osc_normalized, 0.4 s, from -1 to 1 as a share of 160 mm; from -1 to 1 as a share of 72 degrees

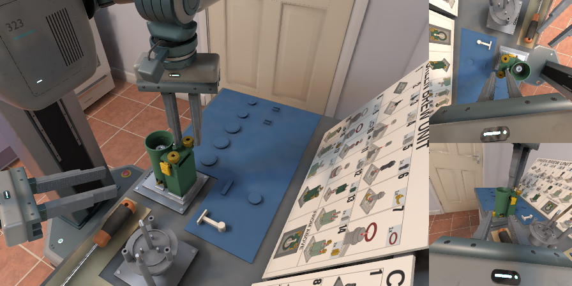R 435 -191 98, 39 86 -34, 91 -42 0, 46. L 541 -55 147, 0 0 -100, -92 -39 0, 27. Camera 808 -386 538, -38 61 -70, 87 49 -4

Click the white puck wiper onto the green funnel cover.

[0.000, 0.000, 0.000, 0.000, 0.000, 0.000, 0.28, 0.069, -0.040, 0.120, -0.004, -0.004, 0.090, 0.57]
